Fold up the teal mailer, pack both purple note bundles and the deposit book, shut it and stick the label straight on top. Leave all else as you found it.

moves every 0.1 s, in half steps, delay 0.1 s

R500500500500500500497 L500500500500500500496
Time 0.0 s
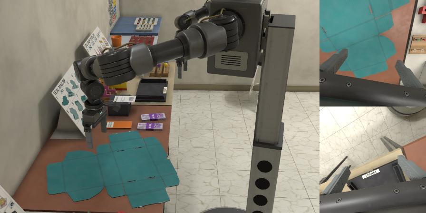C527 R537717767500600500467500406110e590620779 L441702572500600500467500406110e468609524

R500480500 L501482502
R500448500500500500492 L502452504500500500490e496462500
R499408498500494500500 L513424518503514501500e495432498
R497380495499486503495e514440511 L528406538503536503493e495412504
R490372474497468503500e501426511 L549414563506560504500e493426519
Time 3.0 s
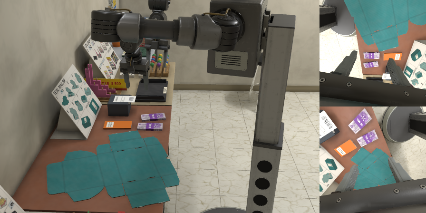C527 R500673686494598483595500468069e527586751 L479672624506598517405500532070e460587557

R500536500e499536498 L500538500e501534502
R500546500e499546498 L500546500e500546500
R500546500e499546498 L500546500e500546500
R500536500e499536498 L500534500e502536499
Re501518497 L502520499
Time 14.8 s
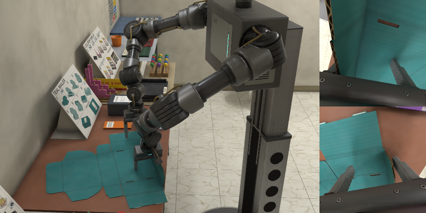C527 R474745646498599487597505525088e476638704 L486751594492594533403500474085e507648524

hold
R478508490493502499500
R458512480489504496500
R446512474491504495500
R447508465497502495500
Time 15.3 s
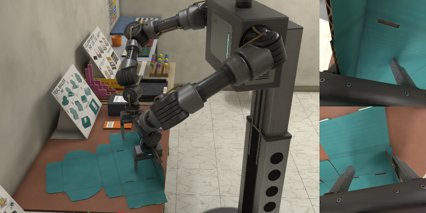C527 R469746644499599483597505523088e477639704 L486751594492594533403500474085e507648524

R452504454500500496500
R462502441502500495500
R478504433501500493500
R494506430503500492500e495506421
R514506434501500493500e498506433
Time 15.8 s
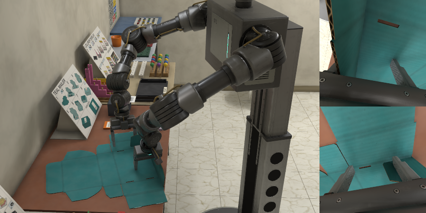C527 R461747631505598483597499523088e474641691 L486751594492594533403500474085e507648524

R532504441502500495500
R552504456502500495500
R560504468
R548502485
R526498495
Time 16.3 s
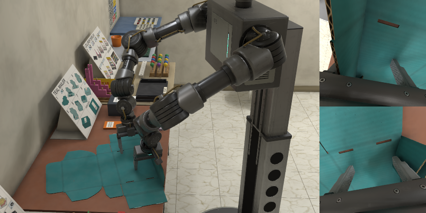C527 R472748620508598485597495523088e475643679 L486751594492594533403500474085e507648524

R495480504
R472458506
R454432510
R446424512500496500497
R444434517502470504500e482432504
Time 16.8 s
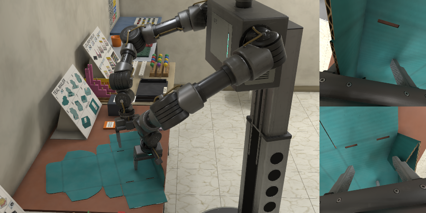C527 R468738621508598484597496523088e473638682 L486751594491594533403500474085e507648524

R443454524502440510493e483438488
R437484531505420515500e490452483
R435508536504414518496e493470481
R432522540504412518500
R432526538504412518497
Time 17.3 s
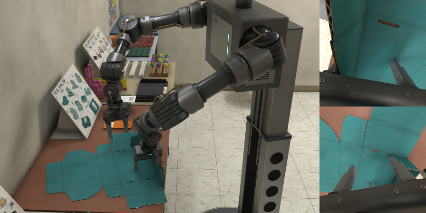C527 R454731628504599491569504572077e470625680 L486751594491594533403500474085e507648524

R435534536504410518500e502512490
R441544529504410518496e507530497
R451558523502410519500e510550502
R460568514502414519500e513562500
R473566508502440514500e517560494 Le497506512
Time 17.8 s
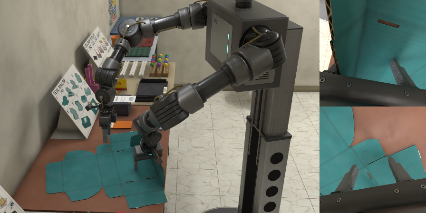C527 R440741635495600493498507600070e471629678 L486751594491594533403500474085e507648524

R484556503502468508500
R491536500
hold
hold
hold
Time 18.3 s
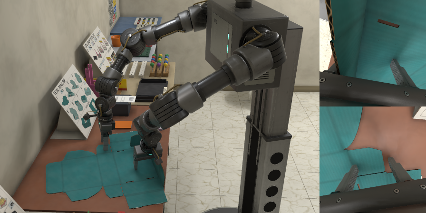C527 R437750636491599492477505597070e473639675 L486751594491594533403500474085e507647525

hold
R498508496
R500514491
R501514484
R501506482
R501494482
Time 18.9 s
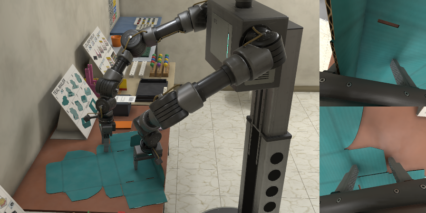C527 R437752635491599493477505597070e474640674 L486751594491594533403500474085e507647525

R499480489
R499466489
R501460484
R504454474
R506452464
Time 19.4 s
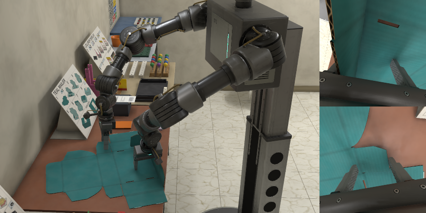C527 R438746633490599493477505597070e472636674 L486751594492594533403500474085e507647525

R509454452495500498500
R512460444489500496500
R514468434482500495500
R514480430477500493494
R514494430470500492500
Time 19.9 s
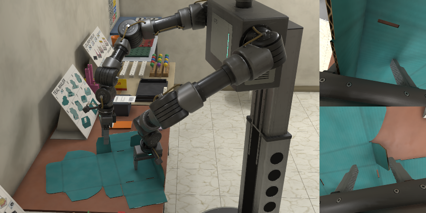C527 R440734623492599489478509597070e471629673 L486751594491594533403500474085e507647525

R513510437469500490488
R510530449472500491500
R508544459477500493493
R504554470488500499500
R501558478501500502497
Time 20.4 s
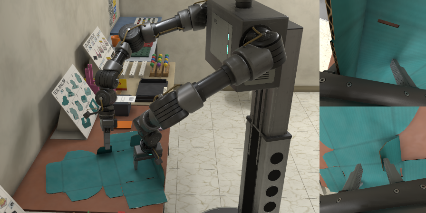C527 R444736608498595468479531593048e472635674 L486751594491594533403500474085e507647525

R499558489510500502500
R498554496512500503500
R496540502511500504500
R497522503
R494488511503500501500
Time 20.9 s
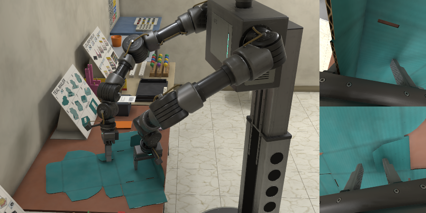C527 R444748605496596473478526594045e476643664 L486751594492594533403500474085e507647525

R493458523502500499506
R491428542504500500500e470432554
R494418560508500498509e471422562
R498428578510500498500e478428572
R504446591510500498504e486442579
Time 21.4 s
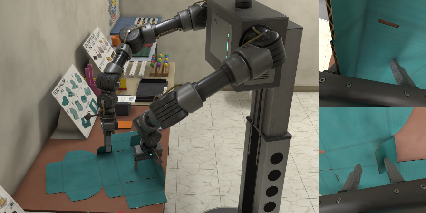C527 R444736613495597477478522595054e472632673 L486751594492594533403501474085e507647525

R512472602511500499500e494460587
R520492610511498499503e500474586
R525510612510498498500e505486579
R526518605510500498504
R529532601510500498500
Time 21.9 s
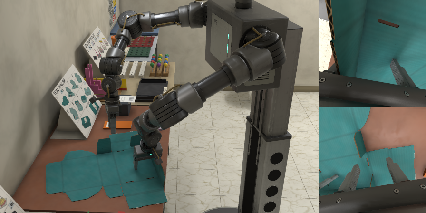C527 R448729638495599485477514596061e470623693 L486751594492594533403500474085e507647524

R528546595511500499503
R523568578510500498500e520548544
R517582556508500498500e519562522
R511580534
R506562517
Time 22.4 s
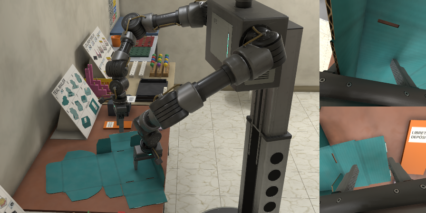C527 R455742659496600493477506597068e474631705 L486751594492594533403500474085e507647525

R501536506
R499516503
R497504499
hold
hold
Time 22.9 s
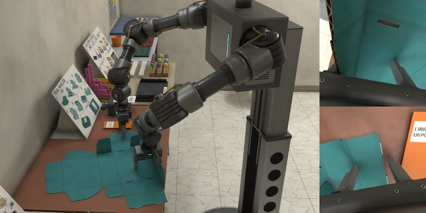C527 R456750661496600494477505597068e476637705 L486751594492594533403500474085e507647525

hold
R497508495
R499514489
R501514484
R502506479
R501494482
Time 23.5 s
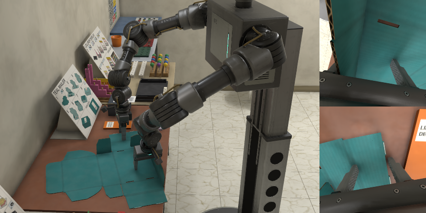C527 R456752659496600494477505597068e476638703 L486751594492594533403500474085e507647525

R499480489
R500466487
R502460481
R504458474
R506456464
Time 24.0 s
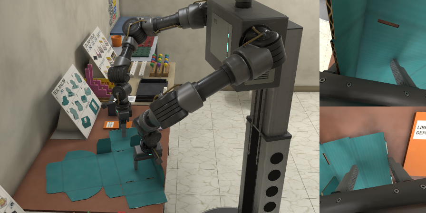C527 R457745658496600495478504597069e475635703 L486751594492594533403500474085e507647525

R508456455495500498500
R510458445488500497500
R513466437480500496500
R513476432475500494500
R512492431470500492500
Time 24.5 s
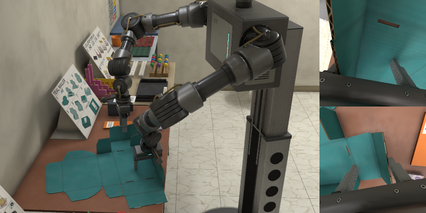C527 R459734647497599488478511597069e473629703 L486751594492594533403500474085e507647525

R513506432469498490500e508520512
R510522440470500492500e510532507
R509538452477500493503
R506552464490500498503
R504556470503500503500
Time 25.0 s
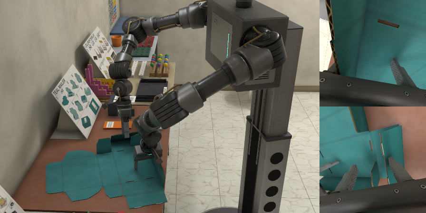C527 R463737632503595468479532592071e475633703 L486751594491594533403500474085e507647525

R502556479515500504500
R501554488520500504500
R497540495515500504500
R497520499510500502500
R496482506
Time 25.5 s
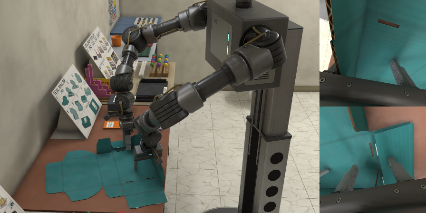C527 R464748628500598479478520595071e475641691 L486751594492594534403500474085e507647525

R496448511
R504420509
R516410501499506498504e487438528
R525418493499538487500e491452524
R531436486500572476508e497476517
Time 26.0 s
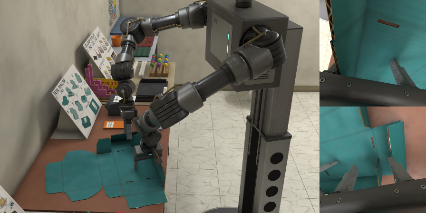C527 R466732630499598480481519596071e472632695 L486751594492594533403500474085e507647525

R537456474499596465500e501500506
R541472464499606463504e503514497
R541490455500608462500
R539506447499608461500
R535520447498610461500
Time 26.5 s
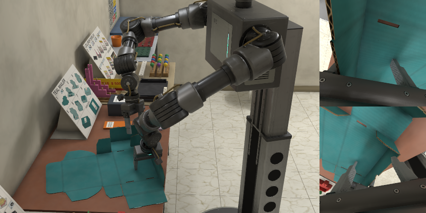C527 R476723622509597475564513575083e472632696 L486751594492594533403500474085e507647525

R531532448499604463500
R524550452500572476500
R515570456499536487503
R506586460e519554456
R499594470e519548456
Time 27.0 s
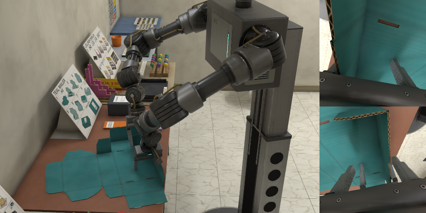C527 R483735610512594468597496523086e477647690 L486751594492594533403500474085e507647525

R494582478e517542461
R495566485501500502500
R496540491
R498526496
R497520499
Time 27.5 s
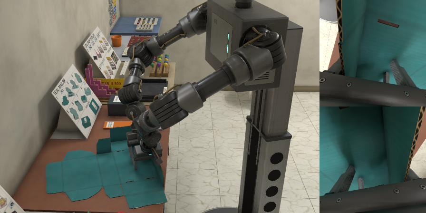C527 R483751605512594468597496523086e481657682 L486751594492594533403501474085e507647525

R501524502
hold
R501522502
hold
hold
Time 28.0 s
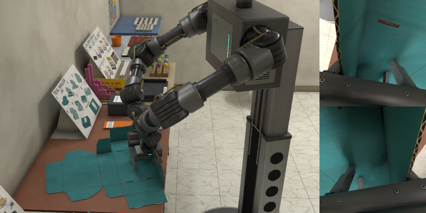C527 R483751605508594467597499522086e482657683 L486751594491594533403500474085e507647525

L510500482497502493500
L517480459490502493500
L520472429485502496500
L518474410481502498503e500454456
L519486399479502498500e504460456
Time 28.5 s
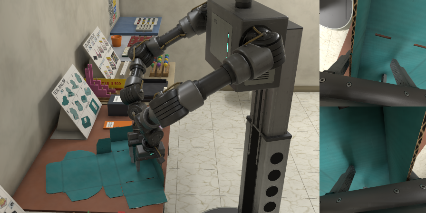C527 R483751605508594467597500522085e482658683 L490747585493596526403500475085e507643520

L515492398478502501500e509466456
L514496410481502502500e511476462
L509500428487502501500e516492464
L485506454498502501500e522508466
L459512473507500501500e520516476
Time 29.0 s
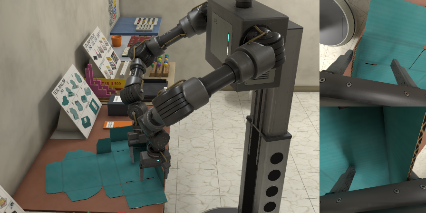C527 R483751605508594467597500522085e482657683 L493745563492599512403495477088e509636510

L440512490508500498500
L435508503
L435504521502500495500
L440504537501500493500
L448506550501500493500
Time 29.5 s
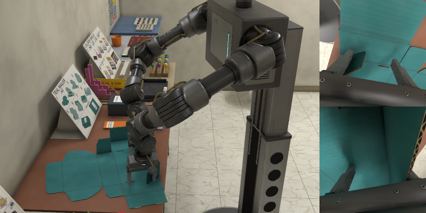C527 R483751605508594467597500522085e482657683 L480747564494598517403498477088e509638511

L462506557501500493500
L484506565501500493500
L501504570502498495500
L523504564502498495500
L538504553e495506522
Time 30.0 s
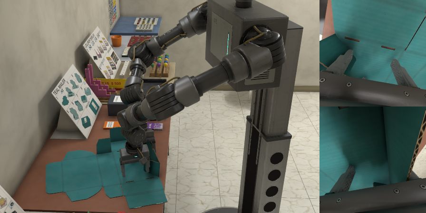C527 R483751605508594467597500522085e482657683 L476747579500598518403504477088e504641526

L536504536
L521498517
L497480495
L482456484
L468432473
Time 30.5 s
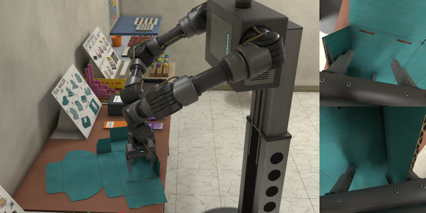C527 R483751605508594467597500522085e482658683 L481745585500598518403504477088e503641529

L456424463500506500496
L456436457497532503500
L456456452493558508493e484436503
L457486445490578511500
L456506439489588514496
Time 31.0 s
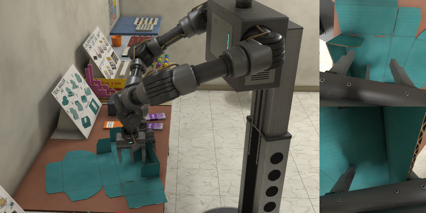C527 R483751605508594467597500522085e482658683 L471730575500599515400500503081e500627524

L458522433487590515500e496492506
L456526434487590515496e501506502
L456536439487590515500e507522497
L460546446489590514497e508536498
L467560458489590514500e510550502
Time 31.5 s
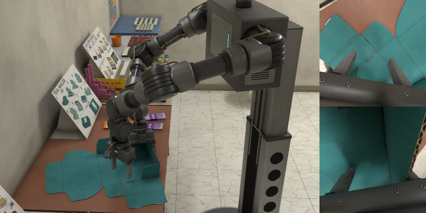C527 R483751605508594467597500522085e482657683 L461735560495600505432493573070e500625525

L471566470490586516500e512556503
L478566481492560512500e511556510
L484558490494532507500e511550515
L492536497e508534512
L496516500
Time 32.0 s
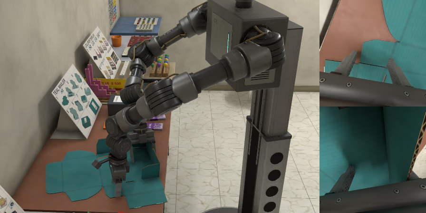C527 R483751605508594467597500522085e482657683 L456750554489599503477495597070e502638527

hold
hold
hold
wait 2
L497506499
hold
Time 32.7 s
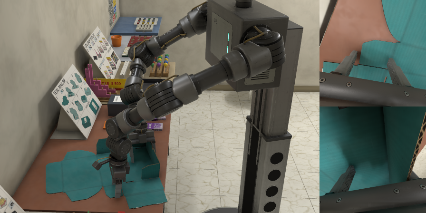C527 R483751605508594467597500522085e482657683 L456750554488599502477495597070e503640528

hold
hold
L495508503
L494514507
L493514514
L490508518
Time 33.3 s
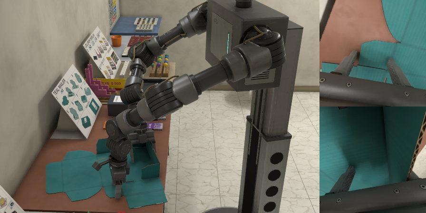C527 R483751605508594467597500523085e482657683 L456751555488599502477495597070e503641529

L491494515
L494480511
L493466514
L491460519
L491456528
